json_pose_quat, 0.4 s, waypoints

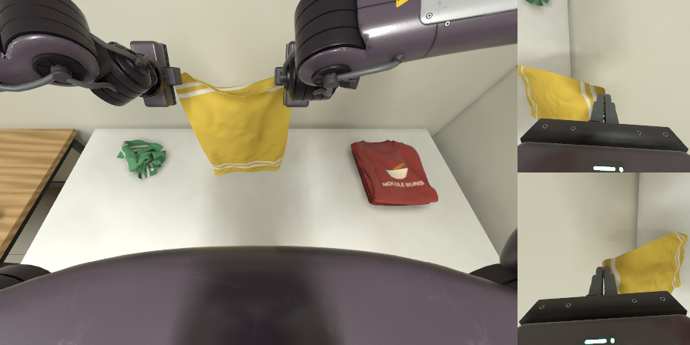R 557 -76 1344, 83 0 -56, -56 0 -83, 3. L 557 204 1345, 83 -1 -56, 56 0 83, 2. Base. Head 0 60. Camera 123 0 1636, 50 0 -87, 0 -100 0
{"right": {"position": [0.557, -0.076, 1.344], "rotation": [0.331, -0.624, 0.624, -0.332], "gripper": 0.003}, "left": {"position": [0.557, 0.204, 1.345], "rotation": [0.334, 0.625, 0.623, 0.331], "gripper": 0.002}, "base": [0.000, 0.000, 0.000], "head": [0.001, 1.048]}

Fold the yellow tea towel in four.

{"right": {"position": [0.557, -0.075, 1.345], "rotation": [0.331, -0.625, 0.624, -0.333], "gripper": 0.005}, "left": {"position": [0.557, 0.205, 1.345], "gripper": 0.004}, "head": [0.001, 1.077]}
